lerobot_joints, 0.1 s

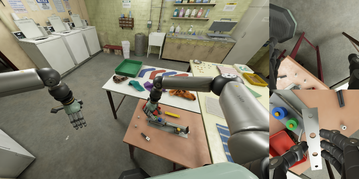R joints 86 40 -105 98 -71 -3 36, 511 -201 1014, -2 6 -100, -36 93 6, 20, tips 0 -19 144, 23 17 147, 0 18 147, -23 19 146. L joints 112 50 -119 111 -74 8 -17, 497 284 1133, 1 -1 -100, 97 26 1, 126, tips 0 76 145, 23 -74 147, 0 -74 147, -23 -74 147. Torso joints 923. Base. Camera 138 -12 1655, 72 -12 -69, -16 -99 0
{"right_j1.pos": 85.7, "right_j2.pos": 40.2, "right_j3.pos": -104.6, "right_j4.pos": 98.1, "right_j5.pos": -71.0, "right_j6.pos": -2.8, "right_j7.pos": 36.0, "right_grip.pos": 16, "right_thumb_x.pos": 0.0, "right_thumb_y.pos": -19.4, "right_thumb_z.pos": 144.5, "right_index_x.pos": 23.0, "right_index_y.pos": 17.4, "right_index_z.pos": 146.5, "right_middle_x.pos": 0.0, "right_middle_y.pos": 17.9, "right_middle_z.pos": 146.7, "right_ring_x.pos": -23.0, "right_ring_y.pos": 18.6, "right_ring_z.pos": 146.4, "left_j1.pos": 112.0, "left_j2.pos": 50.4, "left_j3.pos": -119.0, "left_j4.pos": 110.8, "left_j5.pos": -73.6, "left_j6.pos": 8.4, "left_j7.pos": -16.9, "left_grip.pos": 100, "left_thumb_x.pos": 0.0, "left_thumb_y.pos": 75.7, "left_thumb_z.pos": 144.9, "left_index_x.pos": 23.0, "left_index_y.pos": -74.1, "left_index_z.pos": 146.5, "left_middle_x.pos": 0.0, "left_middle_y.pos": -74.1, "left_middle_z.pos": 146.5, "left_ring_x.pos": -23.0, "left_ring_y.pos": -74.1, "left_ring_z.pos": 146.5, "t1.pos": 923.5, "forward.pos": 0.0, "left.pos": 0.0, "turn_left.pos": 0.0}

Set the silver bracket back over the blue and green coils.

{"right_j1.pos": 87.9, "right_j2.pos": 44.5, "right_j3.pos": -107.6, "right_j4.pos": 98.6, "right_j5.pos": -70.6, "right_j6.pos": -0.8, "right_j7.pos": 10.7, "right_grip.pos": 4, "right_thumb_x.pos": 0.0, "right_thumb_y.pos": -11.3, "right_thumb_z.pos": 141.7, "right_index_x.pos": 23.0, "right_index_y.pos": 13.0, "right_index_z.pos": 145.7, "right_middle_x.pos": 0.0, "right_middle_y.pos": 13.1, "right_middle_z.pos": 145.5, "right_ring_x.pos": -23.0, "right_ring_y.pos": 14.7, "right_ring_z.pos": 145.3, "left_j1.pos": 112.0, "left_j2.pos": 50.4, "left_j3.pos": -119.0, "left_j4.pos": 110.8, "left_j5.pos": -73.6, "left_j6.pos": 8.4, "left_j7.pos": -16.9, "left_grip.pos": 100, "left_thumb_x.pos": 0.0, "left_thumb_y.pos": 75.8, "left_thumb_z.pos": 144.9, "left_index_x.pos": 23.0, "left_index_y.pos": -74.1, "left_index_z.pos": 146.5, "left_middle_x.pos": 0.0, "left_middle_y.pos": -74.1, "left_middle_z.pos": 146.5, "left_ring_x.pos": -23.0, "left_ring_y.pos": -74.1, "left_ring_z.pos": 146.5, "t1.pos": 923.6, "forward.pos": 0.0, "left.pos": 0.0, "turn_left.pos": 0.0}
